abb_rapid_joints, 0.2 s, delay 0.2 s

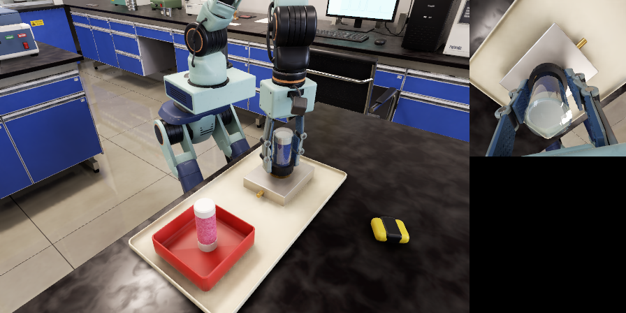R joints -13 36 -39 96 26 57 162, 526 -128 68, 0 0 -100, -28 -96 0, 57. Torso joints 310. Camera 905 -546 445, -67 50 -55, 61 79 -1
MoveAbsJ [-13.4,35.6,-38.6,96.2,25.8,57.2,162.4], vmax, fine, tool0;
g_MoveTo 57.1;
Set_torso [310.2];

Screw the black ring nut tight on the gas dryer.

MoveAbsJ [-13.0,35.7,-38.0,96.0,25.4,57.4,160.5], vmax, fine, tool0;
g_MoveTo 69.1;
